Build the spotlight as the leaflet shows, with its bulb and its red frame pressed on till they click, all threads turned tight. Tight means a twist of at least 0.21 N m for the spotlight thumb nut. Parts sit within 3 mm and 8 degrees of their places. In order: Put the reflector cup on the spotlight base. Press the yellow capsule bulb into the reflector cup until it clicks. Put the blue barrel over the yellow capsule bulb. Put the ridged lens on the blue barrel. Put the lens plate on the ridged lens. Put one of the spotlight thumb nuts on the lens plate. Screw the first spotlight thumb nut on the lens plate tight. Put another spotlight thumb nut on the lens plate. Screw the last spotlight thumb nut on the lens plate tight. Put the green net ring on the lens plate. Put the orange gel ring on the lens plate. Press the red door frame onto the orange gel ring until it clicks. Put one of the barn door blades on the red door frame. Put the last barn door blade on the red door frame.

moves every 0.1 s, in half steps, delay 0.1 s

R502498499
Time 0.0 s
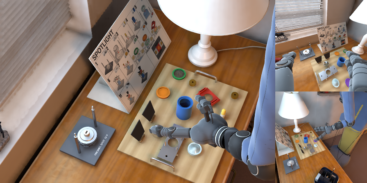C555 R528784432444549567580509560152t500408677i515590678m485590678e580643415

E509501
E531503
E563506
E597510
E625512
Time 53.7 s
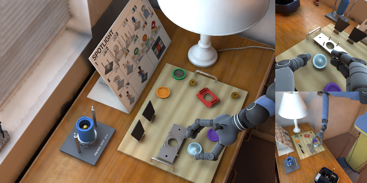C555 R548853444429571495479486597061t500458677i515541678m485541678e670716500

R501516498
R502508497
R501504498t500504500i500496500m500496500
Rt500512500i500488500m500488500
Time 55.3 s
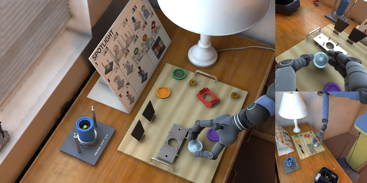C555 R548852444429571495479485597042t500467676i515528677m485534678e671715500

hold
hold
R498482499
R493466500
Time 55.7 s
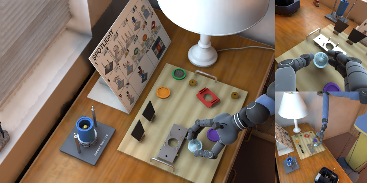C555 R548851444429571495479486597041t500467676i515527677m485534678e672715500

R473446501501498498500e505472503
R447436504501494498500
R412434510501490498500
R389444513499486497500
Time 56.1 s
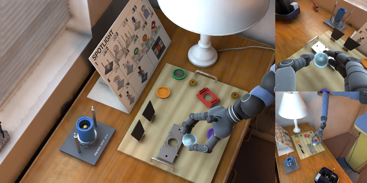C555 R541840445430571494476485596041t500467676i515527677m485534678e672710501

R370454516499484497500
R368464516501484498500e410506513
R369468515501486498500
R369466515501486498500
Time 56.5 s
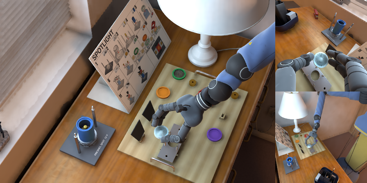C555 R514832449432572486466485593041t500467676i515527677m485534678e658711503

R369468515501484498500e397506504
R368468516500484500500e392500501
R368470516502486501500
R368470516502486501500
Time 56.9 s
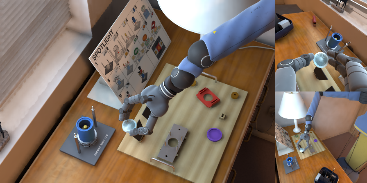C555 R486826452434572478455486588041t500467676i515527677m485534678e636712504

R370472513502486501500e387506486
R374474513502486501500e389500483
R390484512502488501500e399504479
R412498510500490500500e416510479
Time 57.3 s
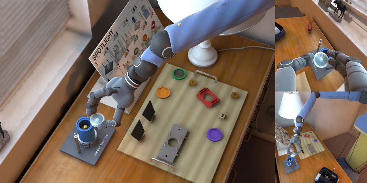C555 R458821456436572472446485583041t500467676i515527677m485534678e614713502

R451514506e446514484
R483522501
R502514497
R504504498
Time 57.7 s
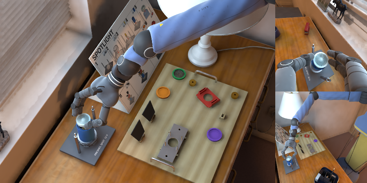C555 R449824457438572469443486581041t500467676i515527677m485534678e602714498

R503498499502500501500
hold
hold
R502508494
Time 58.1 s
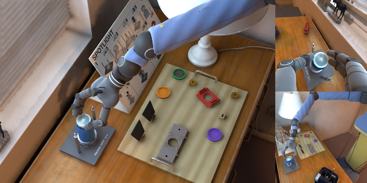C555 R449825457437572469443485581041t500467676i515527677m485534678e602715498

R503516495
R503518495
R501512498
R501506496
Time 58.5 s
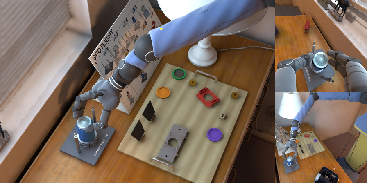C555 R449828457437572469443485581041t500467676i515527677m485534678e601717498

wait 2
Ri500499500m500492499
Rt500503500m500494499
R501498498t500501500i500499500m500498500
Rt500499500i500501500m500501500
Rt500498500i500503500m500503500
Rt500497500i500505500m500504500
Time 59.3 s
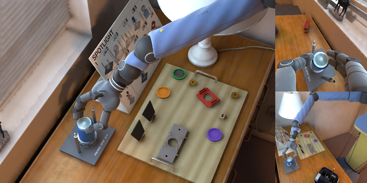C555 R449829457437572469443485581042t500466676i515526677m485535678e601718498

Rt500496500i500506500m500505500
Rt500495500i500509501m500503500
Rm500501500
Ri500506501
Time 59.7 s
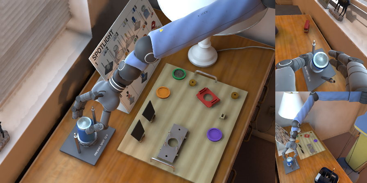C555 R449829457437572469443485581051t500462676i515533677m485539678e601718498

Ri500503500
hold
hold
R502484497
R505470496
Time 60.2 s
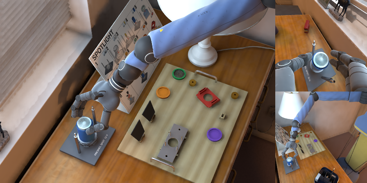C555 R449829457437572469443485581056t500460676i515538678m485539678e601718498

R527458496508496495500
R555458496514492490500t500496500i500505500m500504500e522452514
R588476490519488482500t500492500i500508500m500507500
R613506488524486475500t500493500i500507500
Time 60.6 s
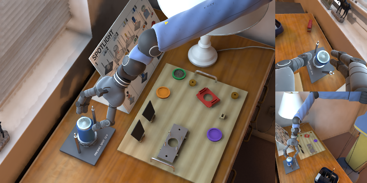C555 R455823456440575471441483579057t500459676i515539678m485539678e605712500

R626528487526482471500e521468509
R627534488525480469500e507472504
R626536487525480469500e499476502
R626536487524480468500e499482502
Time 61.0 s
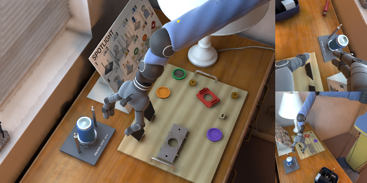C555 R480827454457588480429482568070t500453676i515546678m485546678e611704502

R629536486522480467500e493484500
R627536488522480467500e485490497
R623540487522480467500e473494494
R615546489519480467500
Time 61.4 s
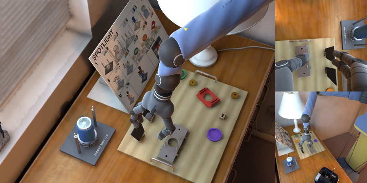C555 R510837453482598492416489553070t500453676i515546678m485546678e611701503

R592550491513484473500
R568552492509488479500
R538546494506494487500
R515534495
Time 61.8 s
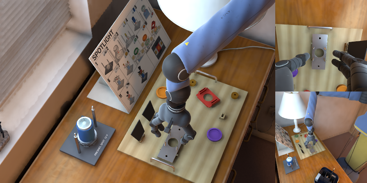C555 R526846451497600498410498544070t500453676i515546678m485546678e607703501

R502516497
R501504498
hold
hold
R501504498e492500497
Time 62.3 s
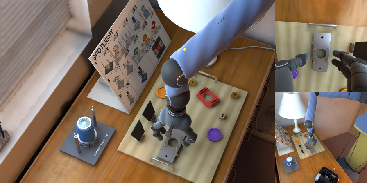C555 R528851451500600500410500544070t500453676i515546678m485546678e605706501

R501514498
R501522498
R504526498
R501522498
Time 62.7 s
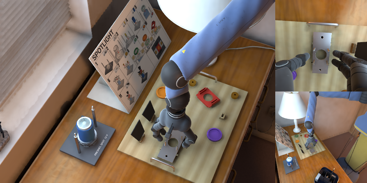C555 R528854451500600500410500544070t500453676i515546678m485546678e603707500

R501516498
R502508497
hold
R502502497
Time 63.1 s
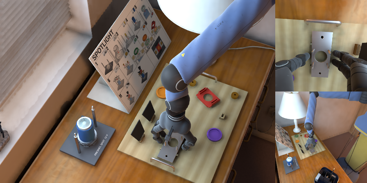C555 R528858452499600500410499544071t500453676i515546678m485546678e603709500

Rt500504500i500496500m500496500
Rt500512500i500488500m500488500
hold
Rt500512500i500488500m500488500
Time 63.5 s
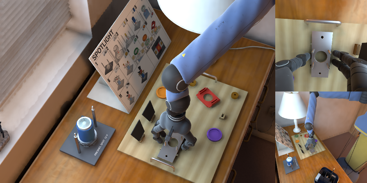C555 R528858452499600500410499544066t500456676i515544678m485545678e603709500

Rt500501500i500499500m500500499
Rt500506498i500496499m500498499
Rt500510497i500493498m500494498
Rt500512497i500491498m500492499
R502500497t500512498i500490499m500491499
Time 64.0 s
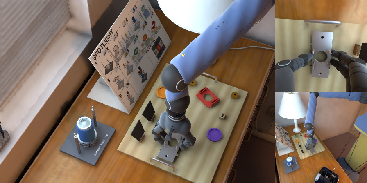C555 R528858452499600500410499544056t500461676i515539678m485540678e603709500

R502494497
R502488497
R502476497
R501468498
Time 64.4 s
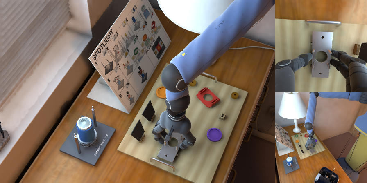C555 R528857451500600500410500544055t500461676i515539678m485539678e603709500

R501470498
R499476497
hold
hold
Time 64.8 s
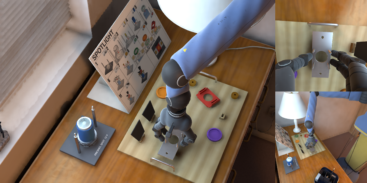C555 R528852451499600500410500544055t500461676i515539678m485539678e605706500

hold
R498484499e496490499
R491470499
R469454499
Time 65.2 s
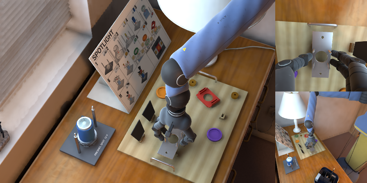C555 R528850452500600500410500544055t500461676i515539678m485539678e604705500

R447444501
R414440504e445476486
R394442505e428472479
R380446505e418476472
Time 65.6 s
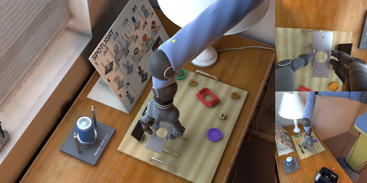C555 R514840452499600500410500544055t500461676i515539678m485539678e599701499

R379448507e414482468
R380450505e416482464
R381450506e418484461
R379448507e417482455
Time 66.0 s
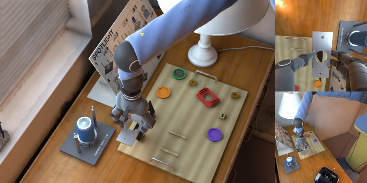C555 R489830454500600499410500544055t500461676i515539678m485539678e581696493

R381452506e415486451
R380452505501500503500e414486449
R384460506e416496445
R396466506e421498446
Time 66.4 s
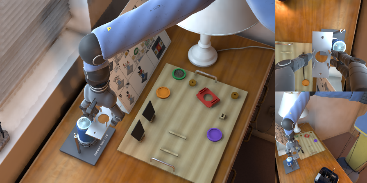C555 R463820456500600499410500544055t500461676i515539678m485539678e563692483

R421492501e431508448
R455508499
R486518500
R503516499
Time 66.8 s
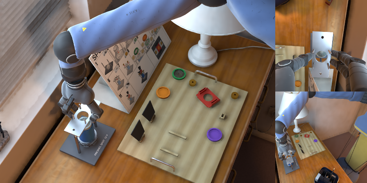C555 R449819457500600499410500544055t500461676i515539678m485539678e550691473

hold
hold
R503496495502500501500
hold
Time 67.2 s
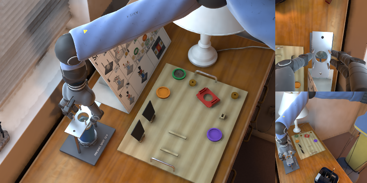C555 R449821457499600499410499544055t500461676i515539678m485539678e550693473

hold
R501502498
R501506498
R501508498
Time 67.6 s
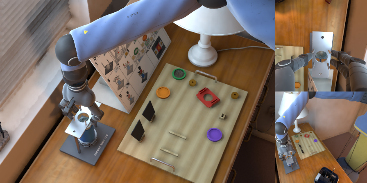C555 R449822457499600500410499544055t500461676i515539678m485539678e550693473

R501506498497502501500
R502502497
R502498497500500500500
hold
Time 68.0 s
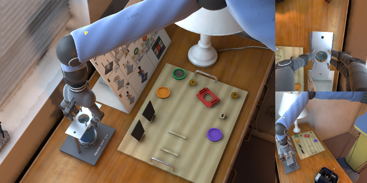C555 R449824457499600498410499545055t500461676i515539678m485539678e550695473

hold
hold
R501498498
hold
R499504497
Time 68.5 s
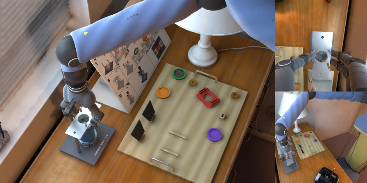C555 R449824457499600499410499544055t500461676i515539678m485539678e550695473

R499508497
R501514498
R501514498
R502514497
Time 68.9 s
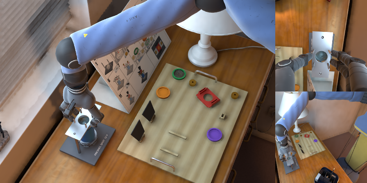C555 R449826457499600499410499544055t500461676i515539678m485539678e549696472

R502512497
hold
R502500497
hold
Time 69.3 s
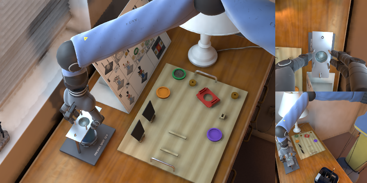C555 R449829457499600499410499544055t500461676i515539678m485539678e549698472

hold
Rt500509498i500492498m500494499
Rt500503500i500497500m500498500
Rt500499500i500501500m500501500
Rt500498500i500502500m500502500
Rt500497500i500503500m500503500
Rt500496500i500504500m500504500
hold
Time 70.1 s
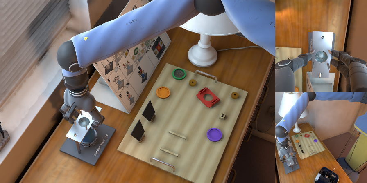C555 R449829457499600499410499544060t500459677i515541678m485541678e549698472

R501496498t500497500m500502500
Rt500498500
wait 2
R502484497
R502466497
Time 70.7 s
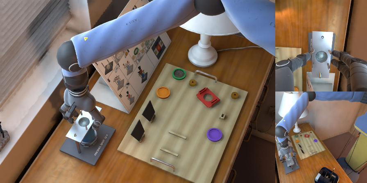C555 R449829457499600499410499544066t500455677i515544678m485544678e549698472

R510436499499500502500e513466513
R525418502501502503500e529450526
R563424510499510504500e566448553
R602450516500514507500t500503500i500496500m500497500e603464572
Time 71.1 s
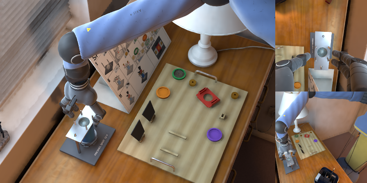C555 R451818458497600499411498545066t500455677i515544678m485544678e553691476

R626486522499518509500t500512500i500488500m500488500e628494581
R634512521498518511500t500512500i500488500e637514575
R636528522496520509500t500511500i500488500m500488500e642524568
R634528521496520509500t500503499i500497499m500498499e644526558
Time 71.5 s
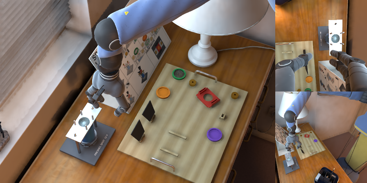C555 R475814462490600500417492555050t500463677i515536678m485536678e579687492

R633528523496518509500t500502500i500497500m500498500e643526548
R633528523496518509500t500503500i500498500m500499500e648526540
R633528527495520511500t500508499i500494499m500494500e658526532
R632530531495520511500t500501500i500499500m500500501e664528523
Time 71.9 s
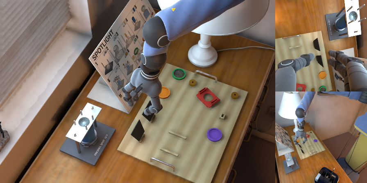C555 R502820467483598500426487566040t500468676i515531678m485532678e610691503

R632530536495520511500m500499500e663520513
R631532538495520511500e665520503
R627528540496520514500e667512492
R629532544494520513500
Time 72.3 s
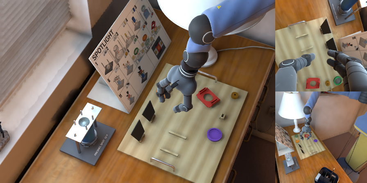C555 R526826474475597500436484575036t500470676i515529678m485530678e644696506

R625532546494520513500
R624532552494520513500
R621532555493520514500
R620532557491520513500
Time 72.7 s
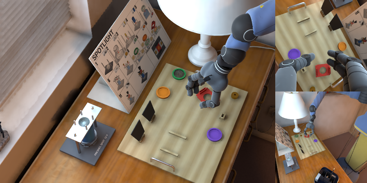C555 R556835485466594501452482586037t500469676i515529678m485529678e677697501

R622532558491520513500
R618534558493520514500
R606534550494518513500
R585534541493514510500
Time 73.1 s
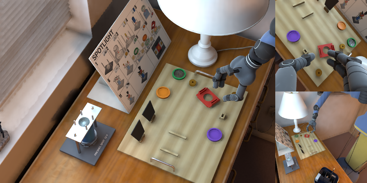C555 R580842498457590501466484593037t500469676i515529678m485529678e702694491

R551534524496508507500
R522530510
R504518501500502500500
hold
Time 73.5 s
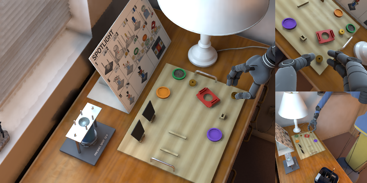C555 R592850504453588500473485595037t500469676i515529678m485529678e707693489

R501496496
hold
hold
hold
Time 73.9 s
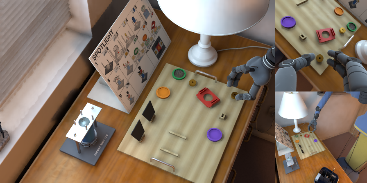C555 R593850504453588501474485595037t500469676i515529678m485529678e707693489

R498498499
R497498498
hold
hold
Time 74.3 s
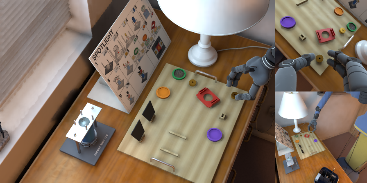C555 R592851504453588501474485595037t500469676i515529678m485529678e706693489

hold
R499502497
R499512497
R499520497
R499524497
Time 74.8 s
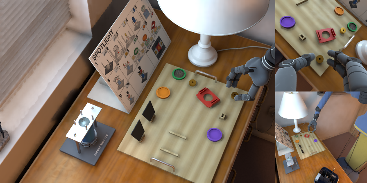C555 R592852504453588501474485595037t500469676i515529678m485529678e705694490

R502520497502500501500
R502514497
R502506497
hold
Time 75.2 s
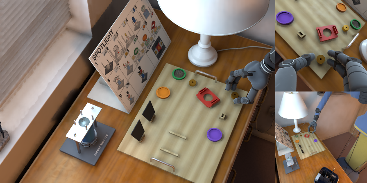C555 R592857504453588501474485595037t500470676i515529678m485529678e701695492

hold
Rt500503501i500496500m500496500
Rt500511501i500488500m500489500
Rm500489500
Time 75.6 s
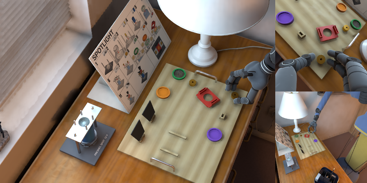C555 R592857503453588501474485595034t500471676i515528678m485528678e701695492

Rt500505500i500497500m500497500
Rt500502499i500499499m500498499
Rt500504497i500499498m500496498
R499498497t500504498i500497499
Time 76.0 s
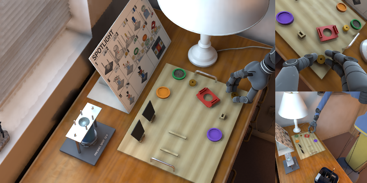C555 R592857504453588501474485595022t500477677i515520678m485523678e701695492

R499486497t500505498i500497499m500494498
R501474498t500504499m500494499
R501466498t500502500i500500501m500495499
R501466498t500501500i500501501m500496499
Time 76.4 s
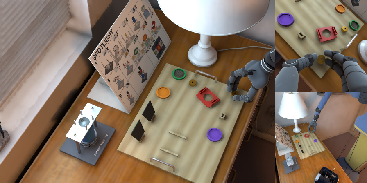C555 R592854504453588501474485595019t500479676i515517677m485523678e703694491

R501478498
R499490497
Rm500497499
hold
